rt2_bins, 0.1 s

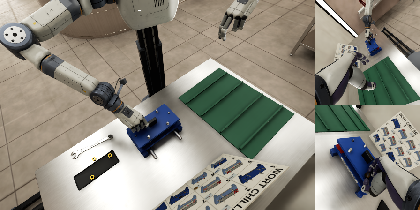R 510 -216 85, 0 0 -100, 70 71 0, 13, tips 17 28 106, 17 67 108, 6 44 74, -10 40 66, -21 40 59. L 388 243 347, 0 0 -100, -37 93 0, 70, tips 15 -5 125, 24 -89 125, 6 -89 125, -10 -40 66, -22 -40 59. Base. Camera 898 -171 745, -57 9 -82, 29 95 -10

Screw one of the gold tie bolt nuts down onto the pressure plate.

0 128 128 128 128 128 128 230 128 130 128 129 126 128 128 128 128 128 128 128 128 128 128 128 128 128 128 128 128 68 128 128 128 128 128 128 128 128 128 128 128 128 128 128 128 128 128 128
